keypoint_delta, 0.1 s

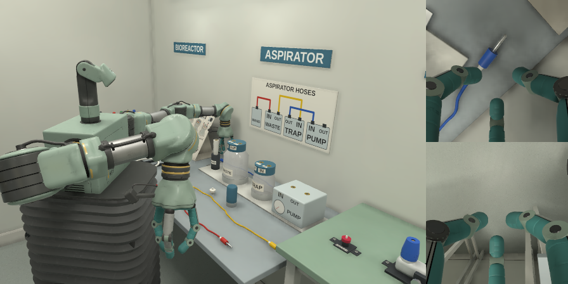R -77 427 568, -3 97 -26, 12 26 96, 25, tips 0 -20 147, 18 10 147, -18 10 147. L 84 618 1715, 4 100 4, -27 -3 96, 40, tips 0 28 147, 24 -14 147, -24 -14 147. Base. Camera 679, 1 31 95, 100 -2 0

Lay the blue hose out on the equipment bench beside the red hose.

R500500500500499496501501505t500500500i500500500m500500500 L497527498499500503502500495t500500500i500500500m500500500 B500500500
